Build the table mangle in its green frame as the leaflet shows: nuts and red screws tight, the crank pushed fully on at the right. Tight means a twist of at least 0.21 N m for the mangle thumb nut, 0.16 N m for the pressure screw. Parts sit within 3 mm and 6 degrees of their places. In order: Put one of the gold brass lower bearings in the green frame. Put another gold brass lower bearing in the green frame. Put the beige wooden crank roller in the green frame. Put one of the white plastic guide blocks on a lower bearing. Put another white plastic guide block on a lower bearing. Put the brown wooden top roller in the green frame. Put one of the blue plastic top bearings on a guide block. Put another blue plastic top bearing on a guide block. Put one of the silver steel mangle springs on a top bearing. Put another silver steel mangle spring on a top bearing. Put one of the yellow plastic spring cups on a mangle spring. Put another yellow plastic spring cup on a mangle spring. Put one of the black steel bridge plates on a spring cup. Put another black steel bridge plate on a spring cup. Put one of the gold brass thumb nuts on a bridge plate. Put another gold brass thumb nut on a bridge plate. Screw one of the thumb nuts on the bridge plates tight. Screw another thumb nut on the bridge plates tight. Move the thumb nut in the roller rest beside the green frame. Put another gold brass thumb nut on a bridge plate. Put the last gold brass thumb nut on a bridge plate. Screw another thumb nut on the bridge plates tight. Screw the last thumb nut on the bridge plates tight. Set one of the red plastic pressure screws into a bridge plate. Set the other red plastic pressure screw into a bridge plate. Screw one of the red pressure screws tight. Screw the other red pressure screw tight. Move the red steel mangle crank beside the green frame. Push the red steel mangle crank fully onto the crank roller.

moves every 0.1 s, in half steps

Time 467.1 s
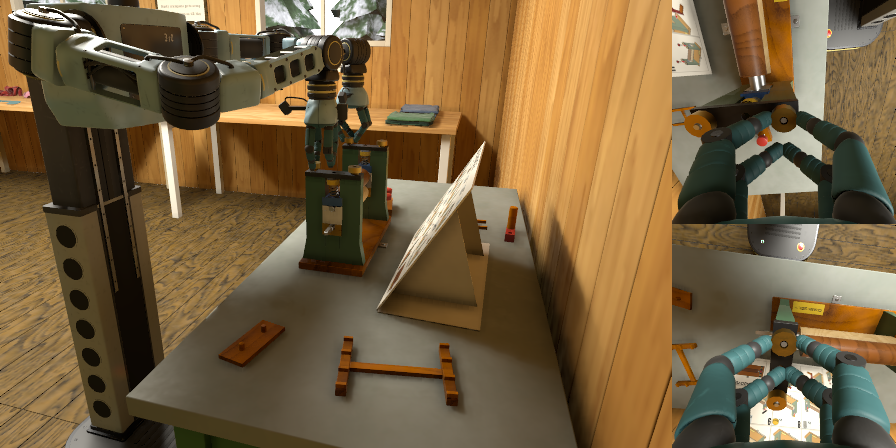C521 R492561502500600500526500596021t519482631i519519631m481507627r481496627e439520445 L511561579500600500411500546020t519518631i519482631m481493627r481505627e454504629

R495500491500556500500 L506500494500556500500
hold
hold
hold
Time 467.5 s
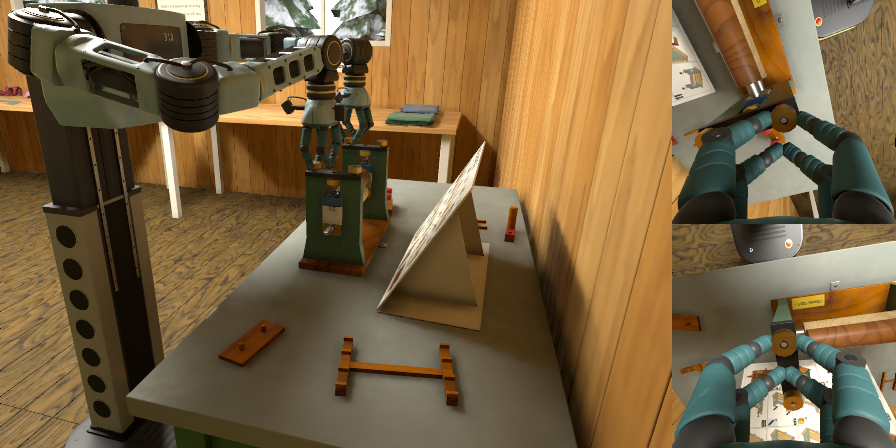C521 R491561501500600500541500591021t519482631i519518631m481507627r481496627e439521445 L512561579500600500420500559020t519518631i519482631m481493627r481505627e455504628

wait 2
L497498499
hold
Ri501474488
Ri501474488
Ri501474488
Ri501474488
Ri501474488
Ri502474488
R497500499500498500500t500509497i501486495m500494497r500506497 L497498499500498500500t500491497i500513495m500506497r500494497
R497500499500494500500t500501500i500501500m500500501r500499500 L497498499500496500500t500501500i500501500m500499500r500499500
R499500503500468500500t500498500i500502500m500502500r500498500 L494498501500470500500t500502500i500498500m500498500r500502500
R500500512500426500500t500496500i500504500m500504500r500496500 L487498505500426500500t500504500i500496500m500496500r500504500
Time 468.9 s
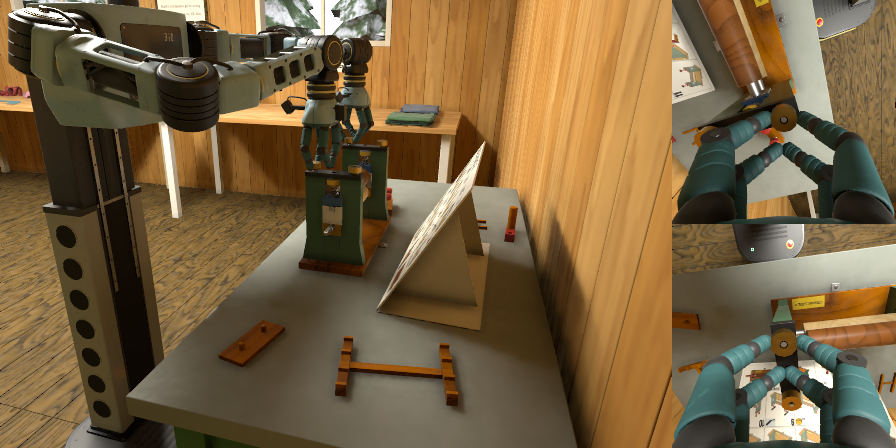C521 R491561501500600500536500593024t519480631i519520631m481508628r481494628e439521445 L512561579500600500417500556024t519520631i519480631m481491627r481505627e454504628

R500500516500388500500t500493500i500507500m500510501r500488502 L480500505500388500500t500506500i500494500m500491502r500512502
R496500521500368500500i500505500m500512503r500486503 L476500502500366500500t500506500i500494500m500488503r500514503
R490500519500360500500t500498500i500502500m500512503r500486503e508488523 L474500499500360500500t500503500i500497500m500488503r500514503
R487500519502360499500m500509502 L475500493500358500500t499500500i500500499m500491502r500510502
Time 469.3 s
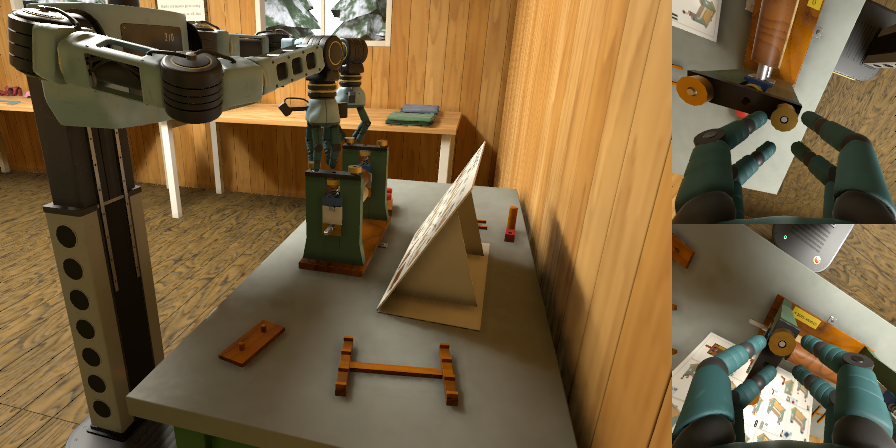C521 R492561505500600500468500595035t519474631i519525631m481518630r481482630e440518447 L509560580500600500401500489035t519526631i519474631m481482630r481518630e452504630

R483500514502358499500r500494501 L475500489500358500500t500499500i500501500
R480500514499358498500 L480500484500358500500t500499500m500497501r500504501
R477500508499358498500 L482500480500356500500
R475500505499360498500 L485500478500356500500e501496502
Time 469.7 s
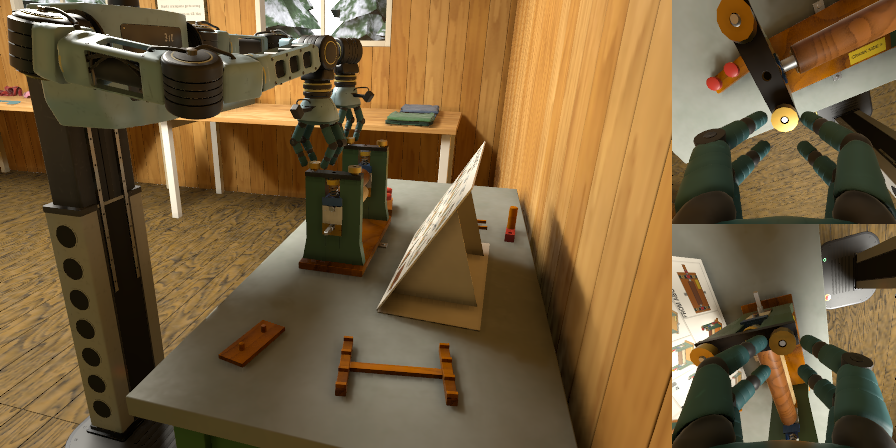C521 R489561507500600500413500549034t519475631i519525631m481523631r481477631e441516447 L506560578500600500434500425034t519525631i519475631m481477631r481523631e451505630

R475500500500360500500 L489500476500358500500e503494498
R475500496500358500500 L495500475500358500500
R476500490500358500500 L501500477500358500500
R477500488500358500500 L503500477500356500500
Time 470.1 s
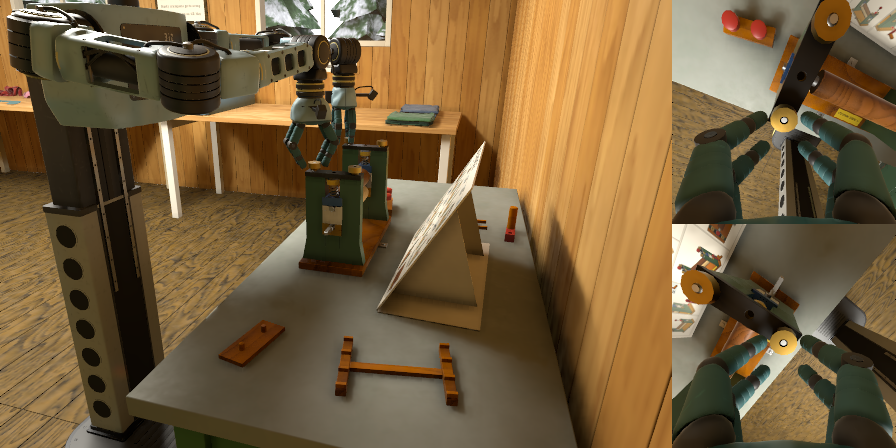C521 R485561507501600500409501459033t519475631i519525631m481524631r481476631e440515444 L505561574500600500521500402033t519525631i519475631m481476631r481524631e453504629

R480502484500360500500 L509500479502358499500
R484502479500358500500 L513500481502358499500
R487500477500358500500 L514500485500358500500
R492500474499358498500 L516500488499356498500e509498492
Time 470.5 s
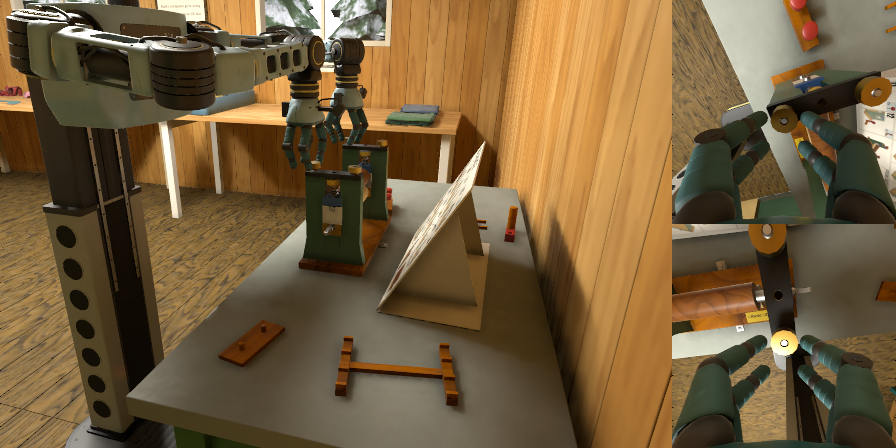C521 R483561505500600501468501405033t519475631i519525631m481524631r481476631e439513439 L507561571500600500587500450033t519525631i519475631m481476631r481524631e456505627

R496500477499358498500 L519500494499358498500e508494493
R501500477499360498500 L520500498502358499500
R506500478498360501500 L520500503500358500500
R509502479498358501500 L518500508500356500500
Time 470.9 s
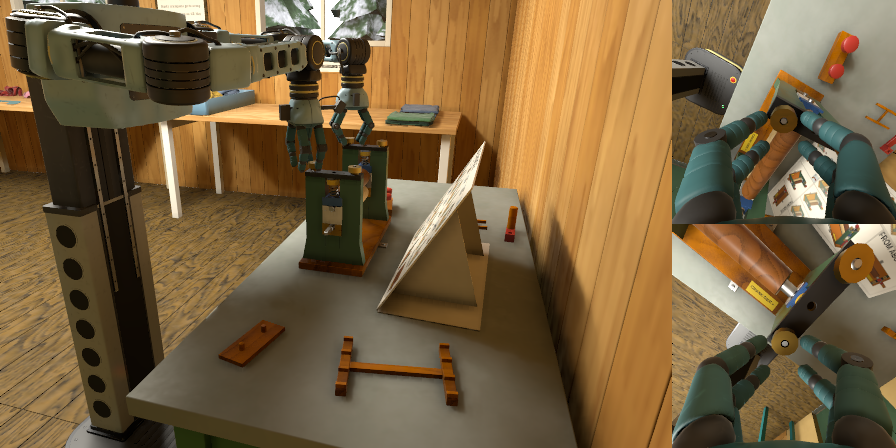C521 R483561501501600500548500413033t519475631i519525631m481524631r481476631e438511437 L511561571500600500595500531033t519525631i519475631m481476631r481524631e458504625

R513502483500358500500 L516500512500358500500
R515500487500358500500e505498513 L512500514500358500500
R517500490499358498500 L507498517502358499500
R519500494499358498500 L504498519502358499500
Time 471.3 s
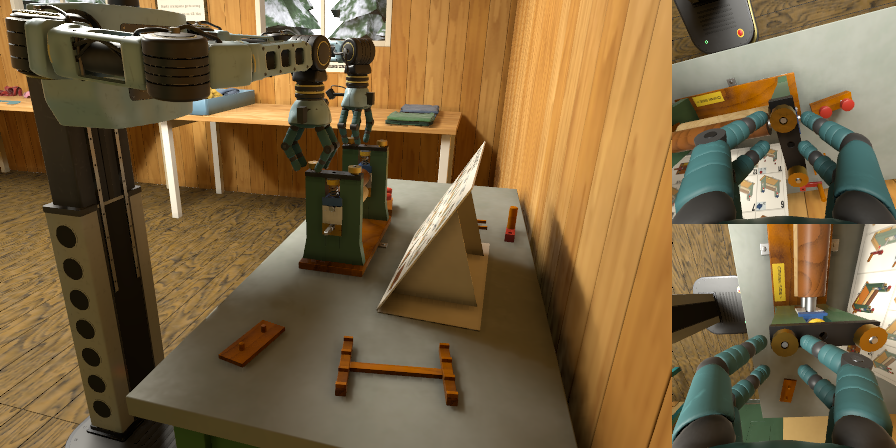C521 R486561499500600500594500467033t519475631i519525631m481524631r481476631e438510437 L513561573500600500550500587033t519525631i519475631m481476631r481524631e458505625

R520500498499358498500 L500500521502358499500
R518500504500358500500 L496500521499358498500e484496516
R515500506500384500500 L494500517499382498500e484494516
R507500505500428500500 L494500510499426498500
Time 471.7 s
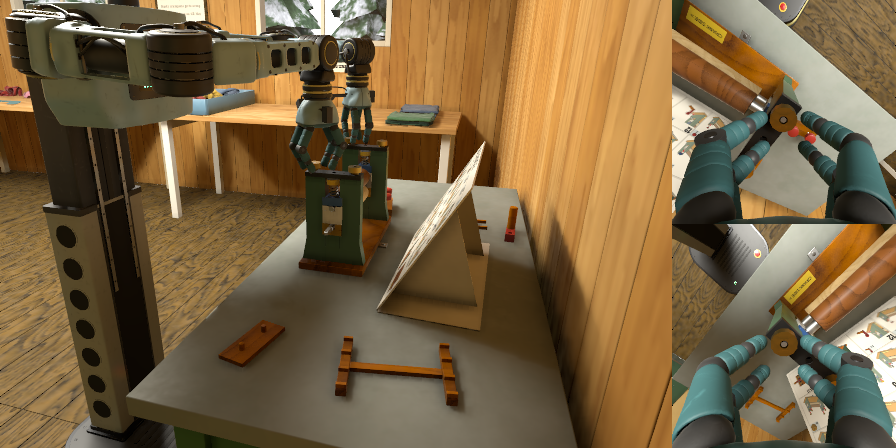C521 R490561499500600500584500554033t519475631i519525631m481524631r481476631e439509439 L513561577500600500462500592033t519525631i519475631m481476631r481524631e456505626

L495500503
R497500499
hold
hold
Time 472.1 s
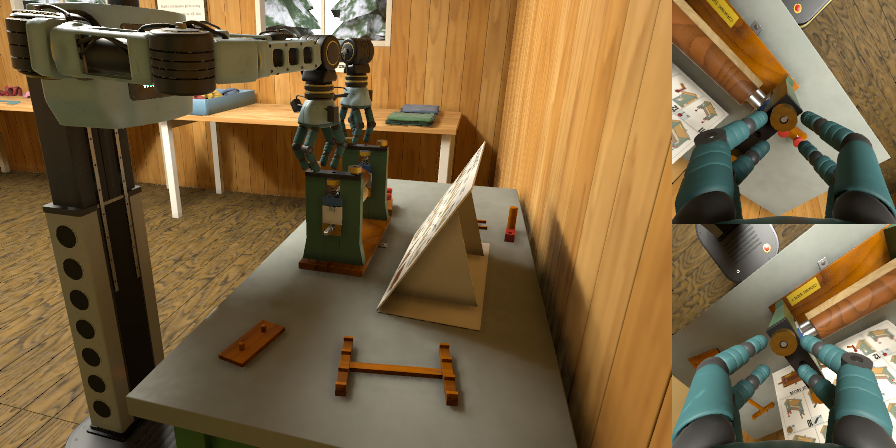C521 R490561500500600500576500565033t519475631i519525631m481524631r481476631e440508440 L513561577501600500449500586033t519525631i519475631m481476631r481524631e456504627

R496502497500502500500t500507500i500494500m500495501r500505501 L497500499500504500500t500494500i500506500m500506500r500494500
R496502497500506500500t500511500m500490501r500510501 L499500498500506500500t500498500i500503500m500502500r500498500
R496500497500508500500t500506499m500494500r500507500 L498500497500508500500t500494498i500511497m500510497r500490497
R496500497500508500500t500501500i500494500m500494500r500506500 L498500497500508500500t500495500i500505500m500505500r500495500
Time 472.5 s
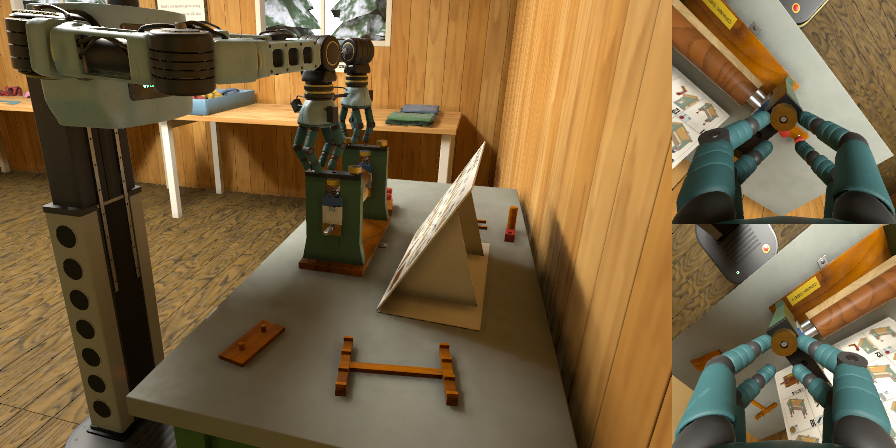C521 R490561499500600500578500563024t519481632i519521632m481517631r481483631e439508440 L513561577500600500452500588025t519521630i519480631m481481630r481519630e456504627

R496500497502508499500t500505498i500494498m500495498r500505498 L498500497500508500500t500496500i500501500
R495500498500516500500t500512496i500485495m500487495r500513495 L498500497500516500500t500502500i500499500m500502501r500498501
R488500495500556500500t500518493i500478490m500480490r500520490 L499500489500556500500t500499500i500504499m500501500r500499500
R482500492500600500500t500519492i500476489m500480490r500520490 L501500481500600500500t500492497i500514495m500510496r500490496
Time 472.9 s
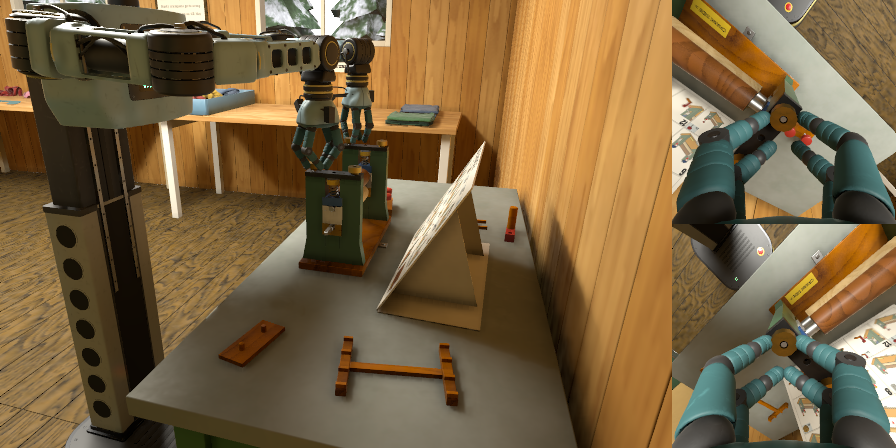C521 R489561499500600500588500547020t519482631i519518631m481506627r481494627e439509439 L514561576500600500469500595025t519520631i519479631m481484631r481516631e456505626

R475500493502634499500i500475489m500486493 L498500476500634500500t500485495i500523492m500518492r500482492
R473500497502646499500t500518493r500512494 L495500475502648499500t500484494i500525489m500521490r500479490
R473500501500650500500 L489500476502652499500m500514493r500485493
R473500506501652502500 L485500478500652500500t500484494i500524489m500512494e502496499
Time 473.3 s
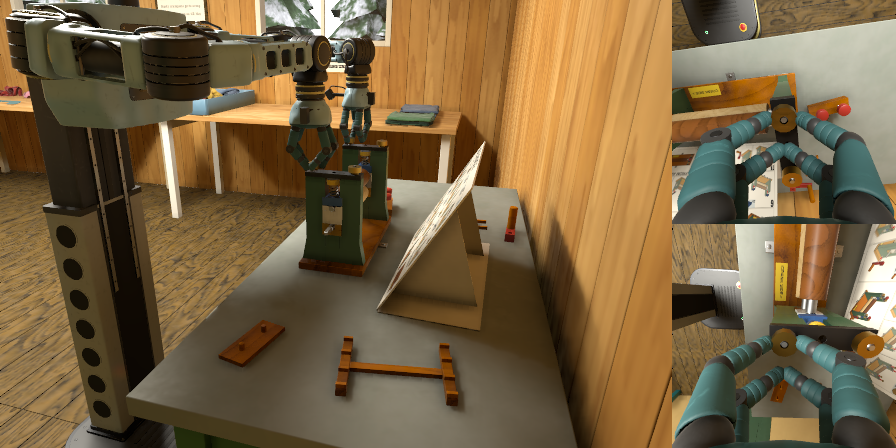C521 R486561499500600500594500466020t518483631i519519631m481505627r481494627e438510436 L513561572500600500551500586020t519518630i519482631m481494627r481506627e458505625

R476500511501652502500e503516514 L480500481500652500500
R479500516501652502500e507514521 L476498486500652500500
R483500519500652500500e510512526 L474500491500652500500
R488500520500652500500e510512529 L473500497500652500500
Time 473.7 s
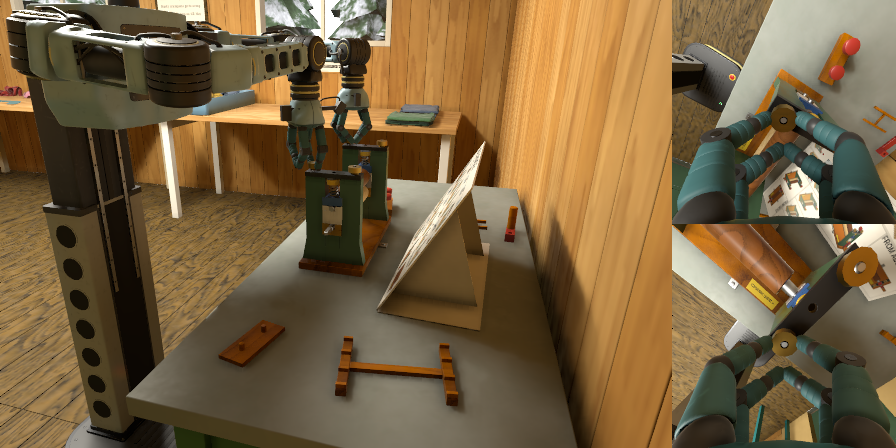C521 R483561502500600500532500405020t519483631i519519631m481505627r481494627e438512437 L510561570500600500599500514020t519518630i519481631m481495627r481506627e458505625

R494500522502652499500e510510531 L471500502500652500500
R498500522502652499500e511512535 L474500508500652500500
R503500521502652499500e512508537 L475500512502652499500
R508500518500650500500 L479498516500652500500
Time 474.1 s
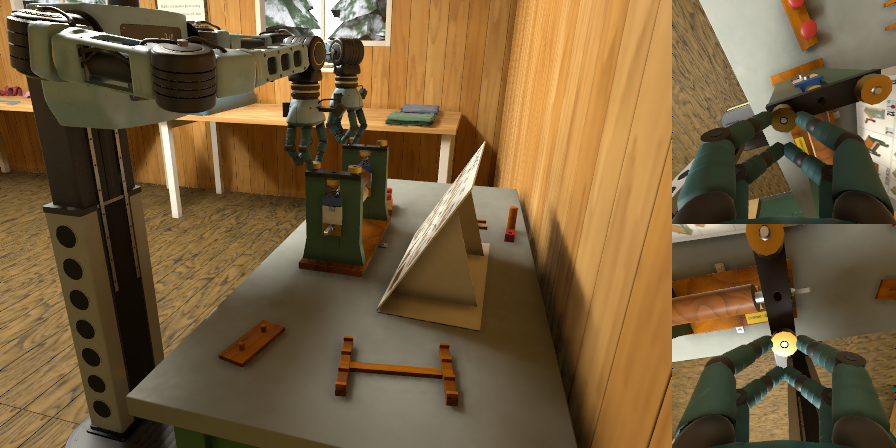C521 R483561505500600500457500410020t519483631i519519631m481505627r481494627e439514441 L506561571500600500580500441020t519518630i519482631m481495627r481506627e456505627

R512500516500650500500 L484498520500652500500
R516500512502652499500 L488498523501652502500
R517500506502652499500 L493500525502652499500
R520500503502652499500 L499500523500652500500
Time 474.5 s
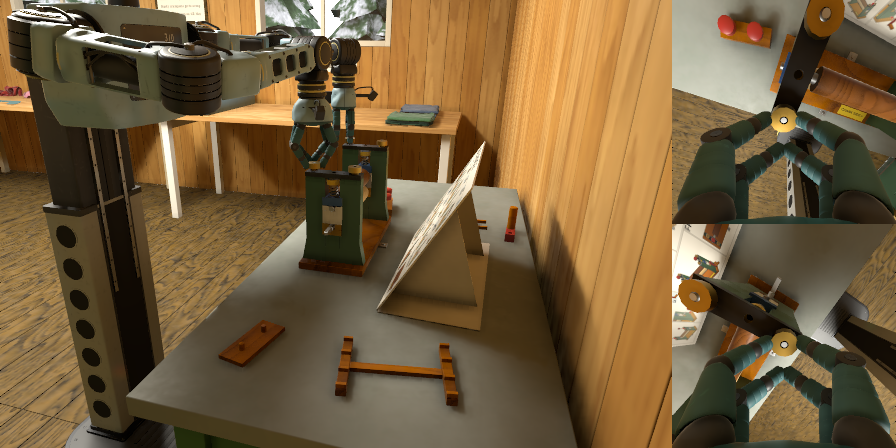C521 R487561508500600500401500487020t519483631i519518631m481505627r481494627e440515444 L504561575500600500493500400020t519518630i519482631m481495627r481506627e453505629

R519500496502652499500 L507500524500652500500
R518500492500652500500e503504521 L510498522500652500500e489494509
R516500488500652500500e502514524 L514498517500652500500e494492506
R513500483500652500500 L519498513500652500500
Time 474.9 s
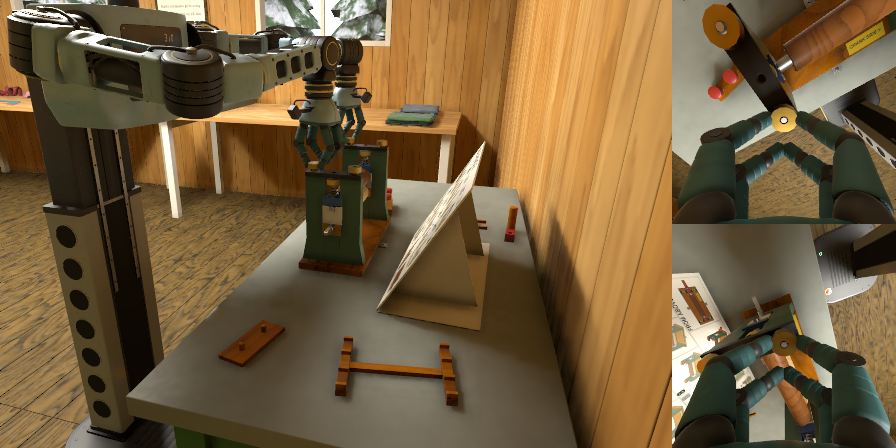C521 R490561506500600500427500569020t519483631i519518631m481505627r481494627e441517447 L506561579500600500418500443020t519518630i519482630m481495627r481506627e451504631

R510500481502652499500 L521500509500652500500
R503500477502652499500 L523500503500654500500
R498500476500652500500 L521500497499654498500
R496500477500644500500 L519500494500644500500
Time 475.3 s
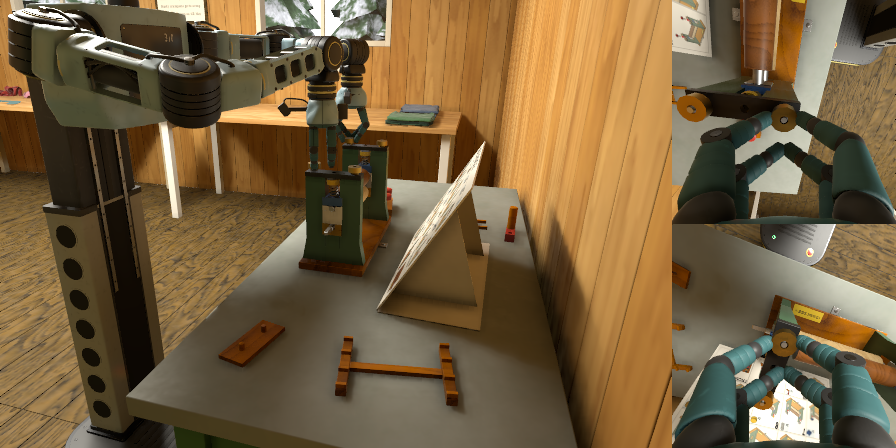C521 R492561503500600500508500600020t518482631i519518631m481505627r481494627e440520446 L510561579500600500404500529020t519518630i519482630m481495627r481506627e453504629

R496500484500602500500 L512498493500602500500
R495500491 L506498494500554500500
hold
R497500499500504500500i499475488 Lt499487495i501521492m500508496r500491496
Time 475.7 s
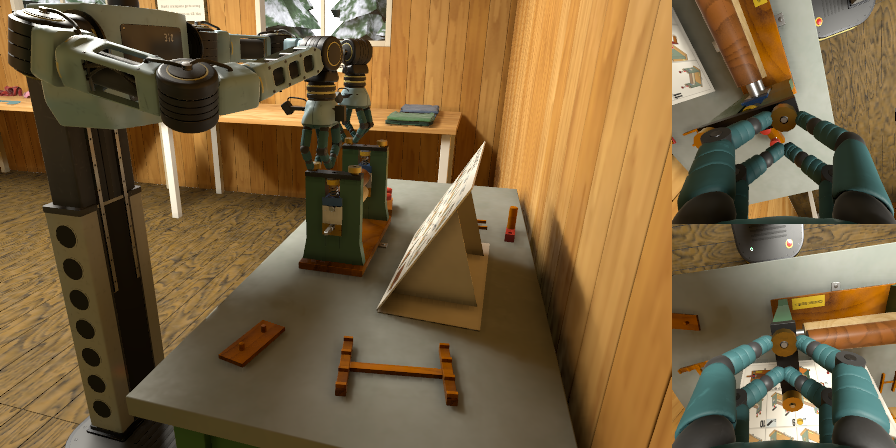C521 R491561501500600500540500592020t518482631i519518631m481505627r481494627e439521445 L512561579500600500419500559020t519518630i519482630m481495627r481506627e455505628

Lt499492498i501514496m500501500r500498500
Lt499493499i501511497m500499501r500500501
Rt500509497i500487495m500494497r500507497 Lt500496499i500506498r500500499
R497500499502496499500t500501500i500500501m500499500r500499500 L497500499500496500500t501499499i500500499m500501499r500499499
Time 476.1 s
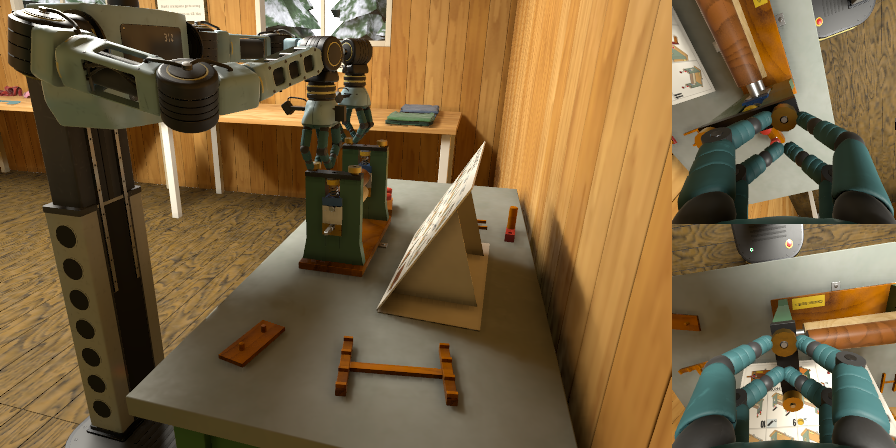C521 R491561501500600500540500592020t518482631i519519631m481506627r481494627e439521445 L512561579500600500419500559022t519519631i519481631m481493628r481507628e455505628

R497500504500470500500t500498500i500502500m500502500r500498500 L492500502500470500500t501501499i500498499m500499499r500501499
R500500512500426500500t500496500i500504500m500504500r500496500 L486500503500426500500t500504500i500496500m500497500r500503500
R500500516500388500500t500493499i500507499m500512501r500489501 L480500505502388499500t500506500i500495500m500489501r500511501
R497500520500368500500t500493499m500514502r500487502 L476500502502366499500t499507500i500494500m500487502r500513502e482496517
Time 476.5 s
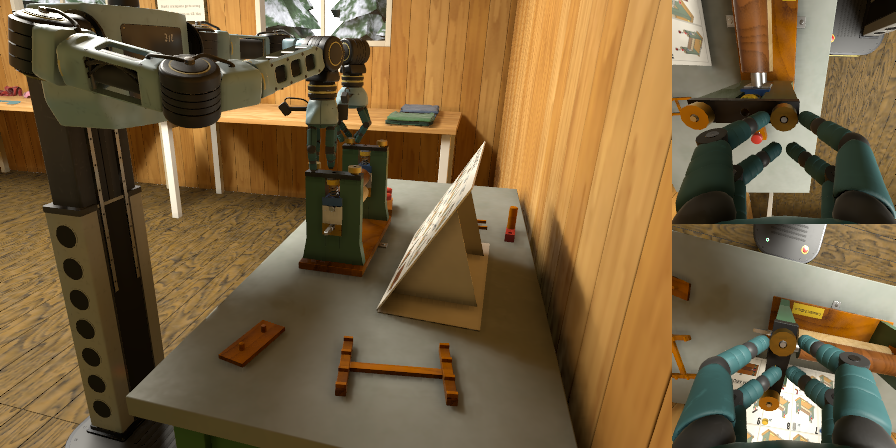C521 R492561503500600500498500600031t519476631i519524631m481512628r481487628e440520446 L510561580500600500402500519031t519524631i519477631m481488628r481512628e453505629

R492500518500360500500i500503500m500513503r500488503 L476500498500360500500t500503500i500497500m500487503r500513503e483494514
R487500519499360498500t500500501m500509502r500491502 L475500493499358498500t499500500i500500501
R483500514499358498500t500502501i500499500 L475500489500358500500t500498500i500501500m500494502r500506502
R480500514499358498500m500503501 L478500485500358500500
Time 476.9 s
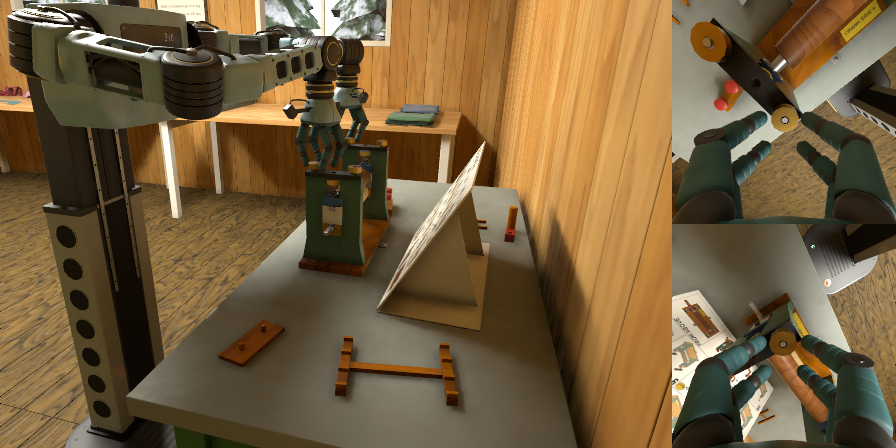C521 R491561506500600500432500574035t519474631i519525631m481522630r481478630e441517447 L507561579500600500414500449034t518525631i519475631m481478631r481522630e451504630

R477500508500358500500m500502501 L482500480500358500500
R475500505500360500500 L485500478500358500500
R475500500500360500500e501496502 L491500475500358500500
R475500496500358500500 L493500476500356500500
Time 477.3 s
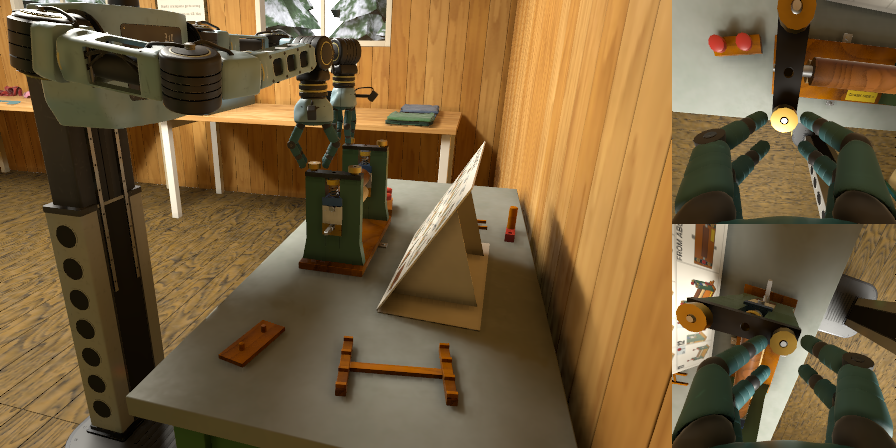C521 R487561508501600500401501490034t519475631i519525631m481524631r481476630e440515445 L505561575500600500490500401033t519524631i519475631m481476631r481524631e452505630

R474500491500358500500 L501500477500356500500
R477500488500358500500 L503500477500356500500e510496494
R480502484500358500500 L509500479501358497500
R484502479500358500500 L513498481501358497500
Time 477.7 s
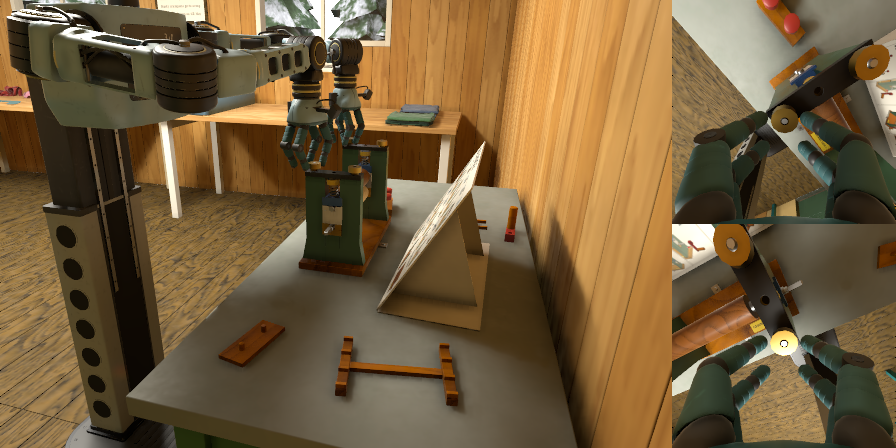C521 R484561506500600500433501426034t519475631i519525631m481524631r481476630e440514442 L505561572500600500560500420033t519524631i519475631m481476631r481524631e455504628

R487500477500360500500 L514500485502358499500
R493500476499360498500 L518500487500358500500
R496500477499358498500 L519500494500358500500
R501500477498358501500 L520500498499358498500
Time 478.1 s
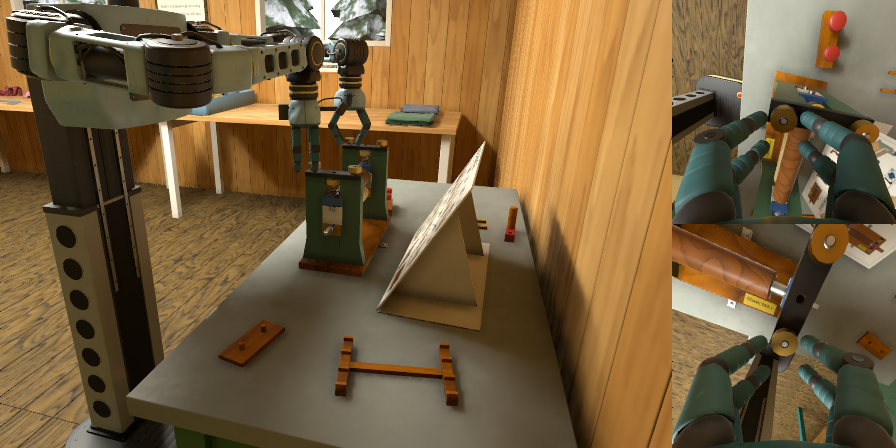C521 R483561502501600500520500402034t519475631i519525631m481524631r481476630e438512438 L509561570500600500600500500033t519524631i519475631m481476631r481524631e457505625

R505500476498358501500 L518500504499358498500e503496498
R509500479500358500500 L517500506500358500500
R513502483500358500500 L516498512500358500500
R515502487500360500500 L512500514500356500500
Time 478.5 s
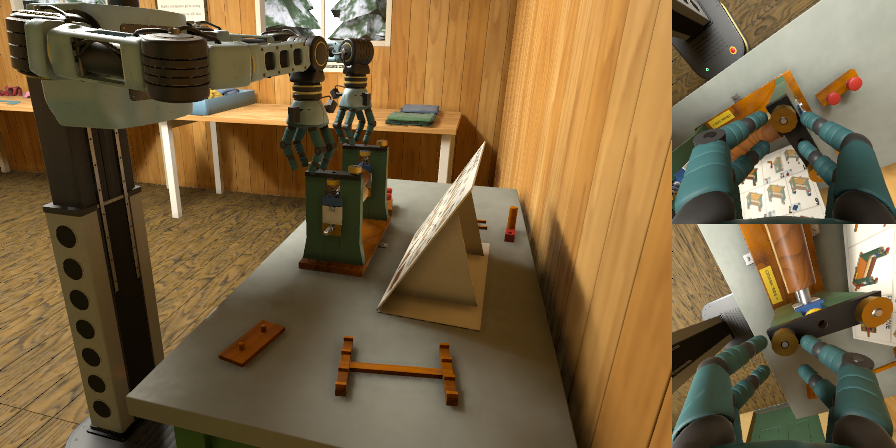C521 R485561499500600500586500448034t519475631i519525631m481524631r481476630e438510436 L513561572500600500567500574033t519524631i519475631m481476631r481524631e458505624

R517500490499360498500 L508500518502356499500
R519500494499358498500 L505500520502358499500
R520500498499358498500 L500500521500358500500
R519500505500358500500 L496500521499358498500
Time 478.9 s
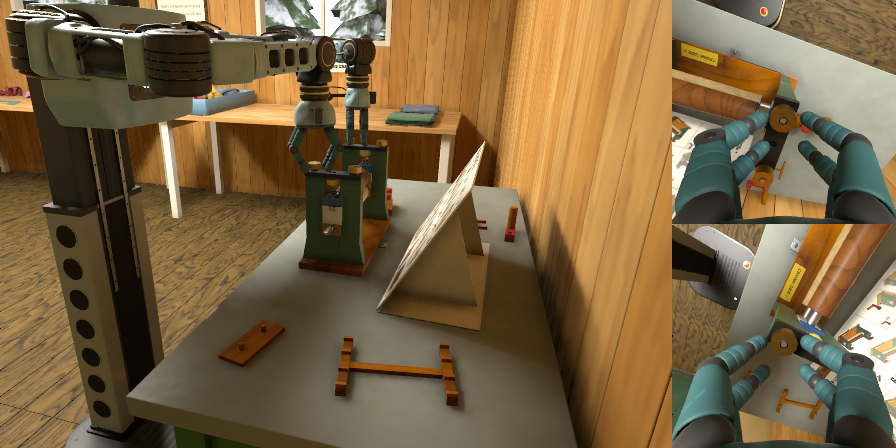C521 R488561499500600500596500528034t519475631i519525631m481524631r481476630e439509437 L514561575500600500489500599033t519524631i519475631m481476631r481524631e457505625

R513500507500384500500 L494500517499382498500
R507500505500428500500 L494500510500428500500
L495500503500468500500
hold
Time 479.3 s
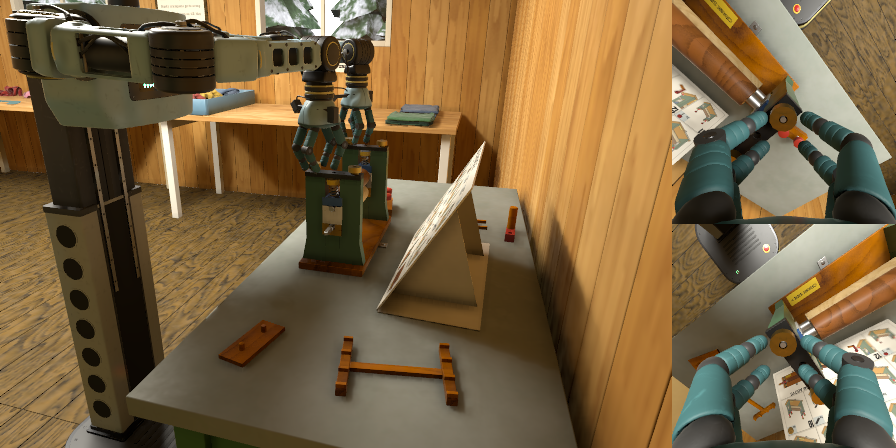C521 R490561500500600500576500565034t519475631i519525631m481524631r481476630e440508440 L513561577500600500449500586033t519524631i519475631m481476631r481524631e456505627

hold
hold
R496500497t500506500i500494500m500495500r500505501 L499500498500504500500t500495500i500505500m500506500r500494500e497494504
R496500497500504500500i500489500r500510501 L498500497500506500500t500498500i500502500m500502500r500498500
R495500496500508500500t500506500m500495500 L498498497500508500500t500494498i500510497m500510497r500490497
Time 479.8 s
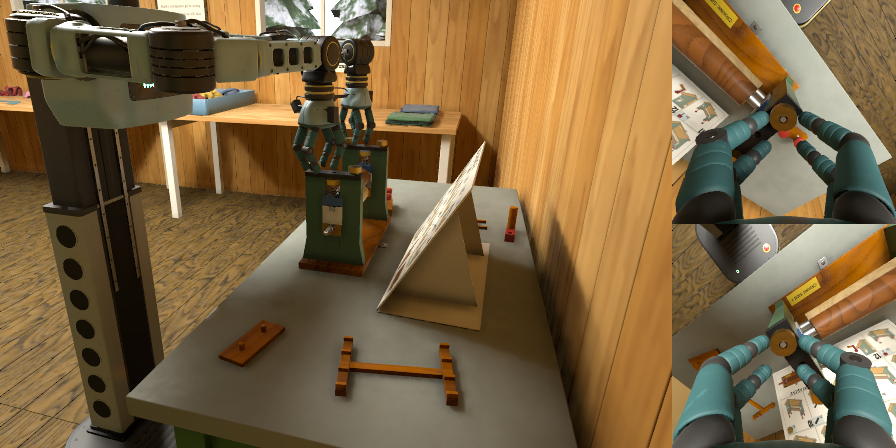C521 R490561500500600500576500565029t519478632i519523631m481523631r481478631e440508440 L513561577500600500450500586029t519522631i519477631m481478631r481522631e456505627

R495500496500510500500t500501500i500495500m500495500r500505500 L498498497500508500500t500496500i500504500m500505500r500495500
R494502497500510500500i500500499m500495500r500503500 L498500497500508500500i500501500
R494502497500516500500t500503499i500496499m500499500 L497500495500516500500t500502501i500498501m500502501r500498501
R488502495500554500500t500509497i500487496m500491497r500511496 L499500489500556500500t500499500i500502500m500501500r500499500
